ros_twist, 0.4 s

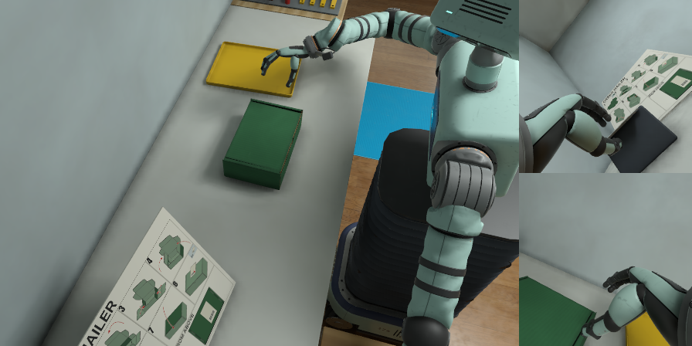R 535 -137 972, 29 52 -81, 95 -3 32, 66, tips 13 0 105, 18 78 106, 4 78 106. L 295 742 881, 85 1 -52, -52 0 -85, 31, tips 13 -17 104, 17 -60 105, 4 -60 105. Base. Camera 326 817 1812, 16 -58 -80, -96 -27 1

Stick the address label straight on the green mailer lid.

right_twist: {linear: {x: 0.000, y: 0.000, z: 0.000}, angular: {x: 0.00, y: 0.00, z: 0.00}}
right_gripper: {position: 0.066}
right_thumb: {thumb_x: 0.000, thumb_y: 0.000, thumb_z: 0.000}
right_index: {index_x: 0.000, index_y: 0.000, index_z: 0.000}
right_middle: {middle_x: 0.000, middle_y: 0.000, middle_z: 0.000}
left_twist: {linear: {x: 0.052, y: -0.001, z: -0.004}, angular: {x: -0.01, y: -0.05, z: 0.00}}
left_gripper: {position: 0.019}
left_thumb: {thumb_x: 0.000, thumb_y: -0.011, thumb_z: 0.000}
left_index: {index_x: 0.000, index_y: 0.012, index_z: 0.000}
left_middle: {middle_x: 0.000, middle_y: 0.015, middle_z: 0.000}
cmd_vel: {linear: {x: 0.000, y: 0.000}, angular: {z: 0.000}}
